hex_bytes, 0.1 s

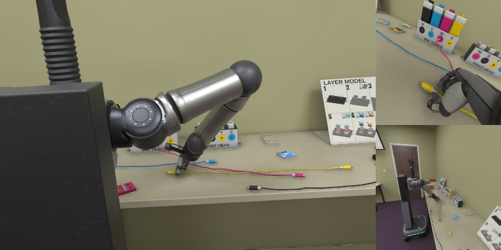R -73 484 1003, -44 90 2, 6 0 100, 9, tips 15 25 91, 15 55 91, 5 37 62, -9 34 56. Base. Camera 490, -2 29 96, 100 6 0

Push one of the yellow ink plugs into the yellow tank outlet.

7FB805809800800800E48800800800800800800800800800800800800800800800
